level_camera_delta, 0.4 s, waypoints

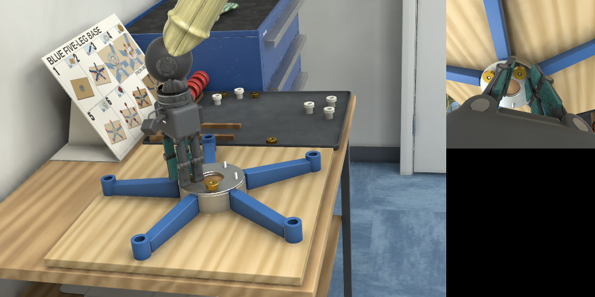R -131 565 1137, 1 100 1, -54 0 84, 31. Base. Camera 657, -4 42 91, 99 10 0

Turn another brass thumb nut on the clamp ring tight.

R499500502500407500500 B500500500
